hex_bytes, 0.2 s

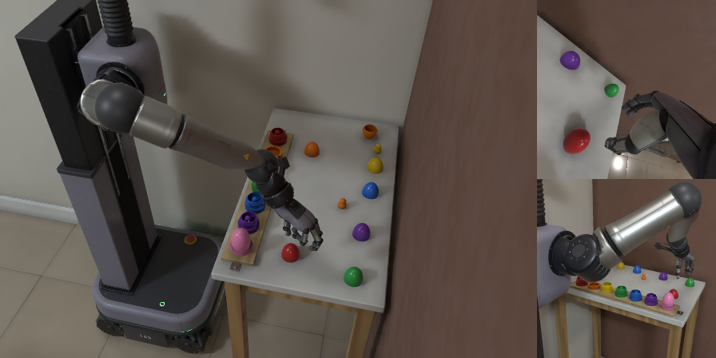R 72 875 709, -1 100 0, 84 1 -55, 51, tips 12 8 104, 20 71 105, 5 71 105, -8 34 55. Base. Camera 1796, 0 70 72, 100 0 0

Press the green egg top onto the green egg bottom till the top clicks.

8A8A5983C8008008005F1800800800800800800800800800800800800800800800
